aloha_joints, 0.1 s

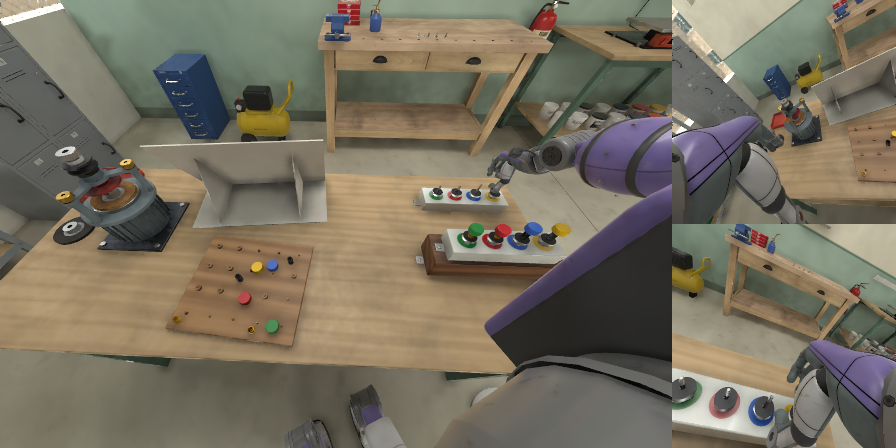R joints 17 89 -25 72 85 -23 34, 419 -654 105, 11 12 -99, 76 -65 1, 25, tips 16 19 106, 16 74 107, 6 44 74, -10 40 66. L joints 80 116 -31 128 105 -68 23, 339 382 429, 0 0 -100, -100 0 0, 96, tips 15 12 123, 21 -106 124, 4 -106 125, -12 -107 122. Torso joints 451. Base. Head -24 53. Camera 145 -30 568, 55 -25 -80, -41 -91 0
[1.405, 2.032, -0.536, 2.227, 1.839, -1.194, 0.406, 1.00, 0.015, 0.012, 0.123, 0.021, -0.106, 0.124, 0.004, -0.106, 0.125, -0.012, -0.107, 0.122, 0.305, 1.547, -0.435, 1.253, 1.492, -0.396, 0.599, 0.26, 0.016, 0.019, 0.106, 0.016, 0.074, 0.107, 0.006, 0.044, 0.074, -0.010, 0.040, 0.066, 0.451, 0.000, 0.000, 0.000, -0.420, 0.926]

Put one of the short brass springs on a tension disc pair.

[1.405, 2.032, -0.536, 2.227, 1.840, -1.194, 0.406, 1.00, 0.015, 0.012, 0.123, 0.021, -0.106, 0.124, 0.004, -0.106, 0.125, -0.012, -0.107, 0.122, 0.309, 1.564, -0.436, 1.422, 1.228, -0.419, 0.881, 0.26, 0.016, 0.019, 0.106, 0.016, 0.074, 0.107, 0.006, 0.044, 0.074, -0.010, 0.040, 0.065, 0.451, 0.000, 0.000, 0.000, -0.423, 0.926]
